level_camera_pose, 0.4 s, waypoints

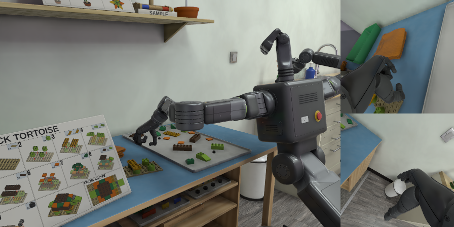R 677 250 1690, 0 100 0, -58 0 81, 96, tips 15 -12 123, 21 106 124, 4 106 125, -13 107 122, -28 104 102. L -114 452 1252, 0 100 0, 100 0 -9, 18, tips 16 -23 106, 17 -70 108, 6 -44 74, -10 -40 66, -22 -39 60. Base. Camera 1254, 0 23 97, 100 0 0
R669563673500600500442500581096t500500500i500500500m500500500r500500500l500500500 L471613563500600500600500491018t500500500i500500500m500500500r500500500l500500500 B500500500

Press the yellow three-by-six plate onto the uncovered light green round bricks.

L481613593500600500586500448019r500500499l500499500
